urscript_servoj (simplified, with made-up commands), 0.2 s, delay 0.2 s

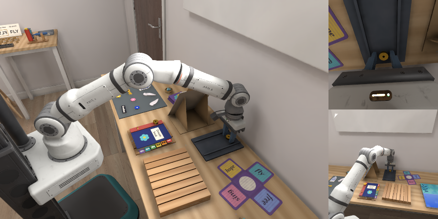R joints 41 55 59 1 64 -20, 599 -465 25, 3 -2 -100, 37 93 0, 37. Torso joints 392. Base. Camera -20 -723 669, 53 58 -62, 73 -69 -2
servoj([0.7157, 0.9590, 1.0213, 0.0123, 1.1243, -0.3408])
rq_move(170)
set_torso([0.392])
set_base([0.000, 0.000, 0.0000])

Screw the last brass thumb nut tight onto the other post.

servoj([0.7160, 0.9586, 1.0216, 0.0125, 1.1242, -0.3417])
rq_move(255)
set_base([0.000, 0.000, 0.0004])
